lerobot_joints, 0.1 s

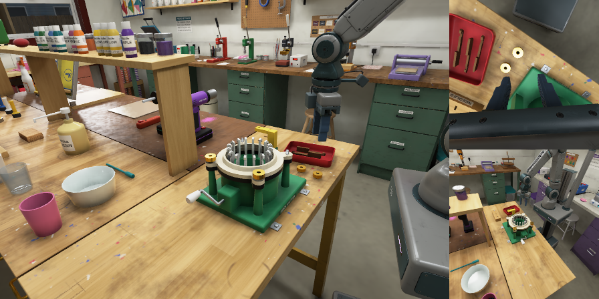R joints 28 2 15 134 0 45 -38, 372 -75 1015, 0 0 -100, -42 91 0, 41. Torso joints 532. Camera 316 643 1312, 39 -80 -44, -91 -42 -4
{"j1.pos": 28.1, "j2.pos": 1.7, "j3.pos": 14.6, "j4.pos": 133.8, "j5.pos": -0.2, "j6.pos": 44.6, "j7.pos": -37.9, "grip.pos": 38, "t1.pos": 532.0}

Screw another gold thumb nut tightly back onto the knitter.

{"j1.pos": 29.4, "j2.pos": 7.9, "j3.pos": 13.3, "j4.pos": 137.9, "j5.pos": -3.5, "j6.pos": 34.4, "j7.pos": -51.5, "grip.pos": 38, "t1.pos": 532.0}
